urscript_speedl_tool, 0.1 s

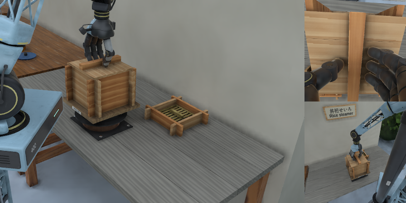R -184 533 1378, -3 100 3, -66 -4 75, 45, tips 0 -35 176, 30 33 178, 0 33 179, -30 32 178. Base. Camera 847, 3 46 89, 100 -6 0

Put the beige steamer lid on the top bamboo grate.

speedl(in_tool([0.000, 0.002, -0.050, 0.00, 0.00, 0.00]), a=5)
rq_move(180)
set_thumb([0.000, 0.000, 0.000])
set_index([0.000, 0.000, 0.000])
set_middle([0.000, 0.000, 0.000])
set_ring([0.000, 0.000, 0.000])
set_base([0.000, 0.000, 0.00])
